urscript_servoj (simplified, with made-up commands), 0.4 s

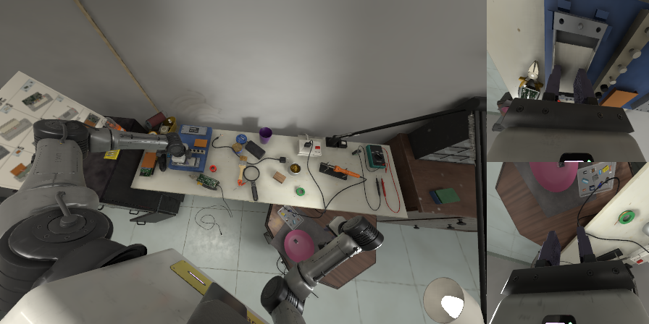R joints 3 -9 14 115 -11 -115 2, 384 -277 169, 0 0 -100, 34 94 0, 30. L joints 33 69 -82 93 67 -48 -33, 329 470 63, -5 -2 -100, 90 44 -5, 25. Torso joints 493. Base. Head 32 68. Camera 208 30 867, 32 20 -93, 53 -85 0
right: servoj([0.0551, -0.1570, 0.2527, 1.9998, -0.1842, -2.0099, 0.0265])
right: rq_move(173)
left: servoj([0.5815, 1.2127, -1.4361, 1.6230, 1.1625, -0.8464, -0.5824])
left: rq_move(187)
set_torso([0.493])
set_base([0.000, 0.000, 0.0000])
set_head([0.5594, 1.1857])

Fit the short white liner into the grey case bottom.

left: servoj([0.5603, 1.2126, -1.4385, 1.6380, 1.0748, -0.8091, -0.5132])
left: rq_move(177)
set_base([0.000, 0.000, 0.0002])
set_head([0.5564, 1.1849])
